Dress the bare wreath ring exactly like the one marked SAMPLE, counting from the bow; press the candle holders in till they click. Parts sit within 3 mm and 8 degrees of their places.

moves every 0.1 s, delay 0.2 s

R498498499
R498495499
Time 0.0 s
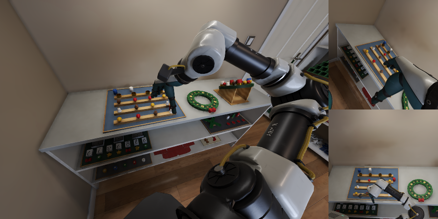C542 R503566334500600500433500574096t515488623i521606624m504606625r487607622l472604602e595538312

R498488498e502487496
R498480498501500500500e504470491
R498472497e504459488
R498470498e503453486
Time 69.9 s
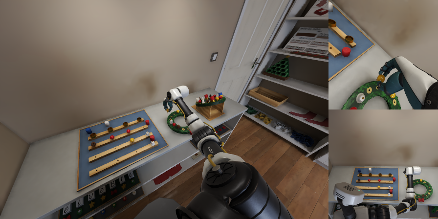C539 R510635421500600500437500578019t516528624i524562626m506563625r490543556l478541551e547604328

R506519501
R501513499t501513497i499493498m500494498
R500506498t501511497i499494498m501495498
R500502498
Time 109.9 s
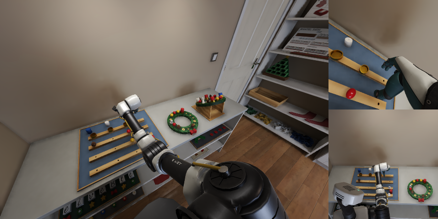C539 R440638398500600500455500589071t515504624i523589625m506589626r490540566l479539559e493611311

R445499477500491500500
R447499478501492500500
R454502481501493500500
R463506484500494501500
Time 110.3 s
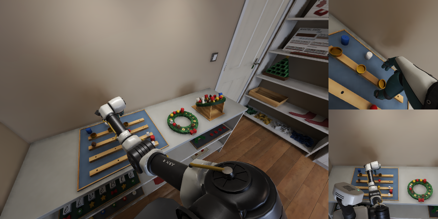C539 R417638389500600499443501582071t515504624i523589625m506589626r490540566l479539559e480604307

R477509489500496501500
R489511493
R496507497501499500500
R499503498
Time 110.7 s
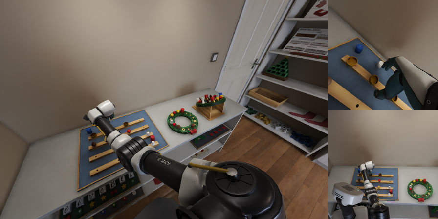C539 R405641383500600500438500578071t515504624i523589625m506589626r490540566l479539559e473596305

hold
hold
hold
hold
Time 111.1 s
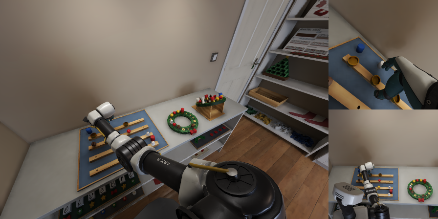C539 R404643383500600500437500578071t515504624i523589625m506589626r490540566l479539559e472596305

hold
R500499499
hold
hold
R501498499
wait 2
R501508498t500508500i500493500m501494499
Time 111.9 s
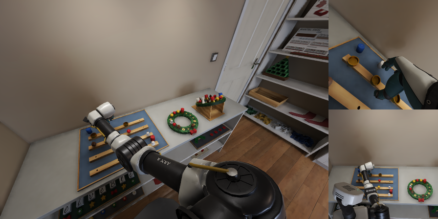C539 R404643383500600500437500578071t515504624i523589625m506589626r490540566l479539559e472596305

R501518498t500514500i500487500m501488499
R501522498t500513500i500488500m500488500
R501517499t500511500i500488500m500488500
R500510499t500510500i500488500m500489500
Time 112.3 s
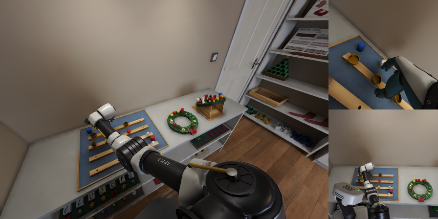C539 R404647383500600500437500578057t515511624i523583625m507583625r490540566l479539559e473596305

R500505499t500509500i500488500m500488500
Rt500509500i500495500m500494500
R501499498t501499500i500499500m499500500
Rt501507499i499496499m500498499r500500499
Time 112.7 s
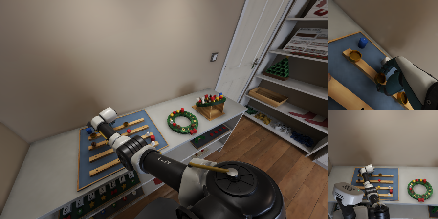C539 R404653383500600500437500578031t514522624i524568626m506569625r490540566l479539559e473595306

Rt502513496i499492497m500494497r500500497l500500497
Rt502518495i499490497m500491497
R501495498r500500497
R501486498t501518496i499489498m500491498r500500497l501501498
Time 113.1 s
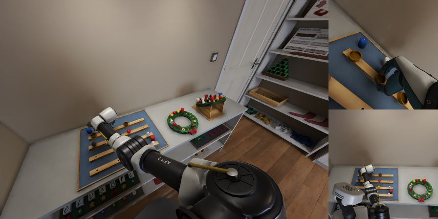C539 R404653384500600500437500578030t515523624i524568626m506568625r490540565l479540558e473595306

R501474498m500491497l501501498
R503463498500501500500i498488497r500500497l501501498
R514460498500504500500i498489497l500500498
R530462499500509500500r500501497l500500498
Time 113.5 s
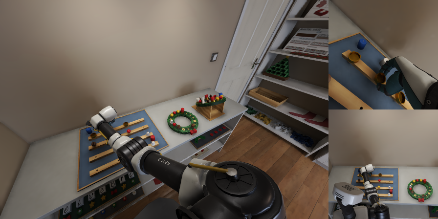C539 R404649383500600500437500578029t515524624i524568626m507568625r490540561l479540555e473597305

R546473500500514500500
R556484502500518500500r500501498l500501498
R560495502499520499500
R560498501499520499500t502519495r500501498
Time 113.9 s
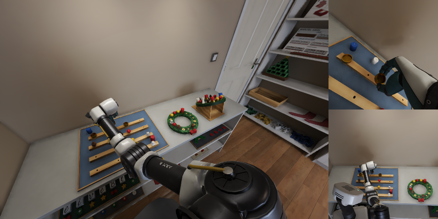C539 R415635384499600501446499584029t514523624i524567626m507567625r490541558l479541553e477604302

R561499501500520499500
R561498501500519500500
R561499501500519500500
R562498502500520499500
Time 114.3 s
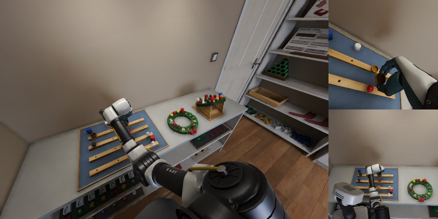C539 R438634385500600500471500596029t514523624i524567626m507567625r490542556l478542551e487615300

R561499502500520499500
R560498502500520499500
R560499501499520499500
R561498501500520499500
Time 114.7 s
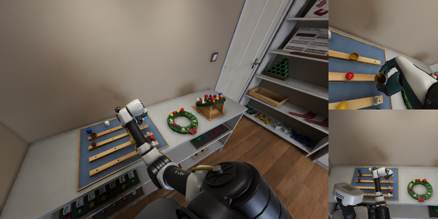C539 R462634386499600501497499600029t514523624i524567626m507567625r490542556l478542551e500623301

R561498501500519500500
R561498501500519500500
R560498501499519500500
R561498501500520499500
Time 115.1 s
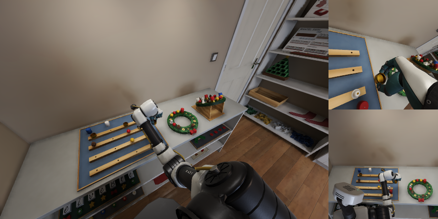C539 R487634387499600501524500597029t514523624i524567626m507567625r490542556l478542551e518627304

R560498501500520499500
R560498501500519499500
R559499501500519500500
R558503501500519500500
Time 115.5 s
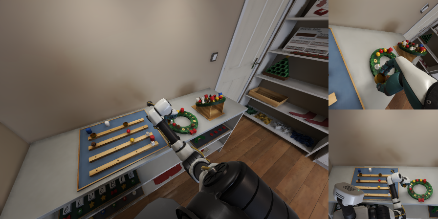C539 R511634388500600500549500587029t514523624i524567626m507567625r490542556l478542551e540625308

R547511500500515500500
R530521500500510500500
R514524499
R504521499500502499500
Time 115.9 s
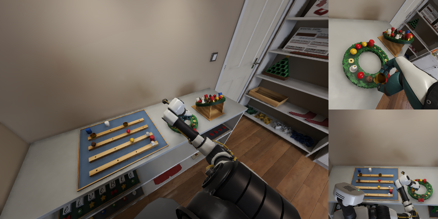C539 R533637389500600501569500573029t514523624i524567626m507567625r490542556l478542551e564614311

R500513499
R499507500
R500502500500500500500
R500500499
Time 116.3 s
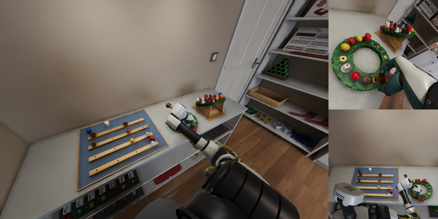C539 R537645389500600500572500570029t514523624i524567626m507567625r490542556l478542551e566616308

hold
hold
hold
hold
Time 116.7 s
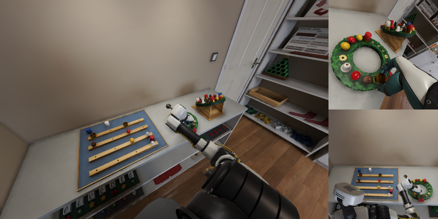C539 R537646389500600500572500570029t514523624i524567626m507567625r490542556l478542551e566616308

hold
hold
R498498500
Rt503519495r499501500
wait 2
R499500500
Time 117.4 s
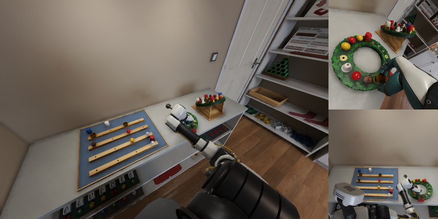C539 R536646389500600500572500570029t515523624i524567626m507567625r490542556l478542551e565616308

R499502500
R500503500
R500503500
R500503500
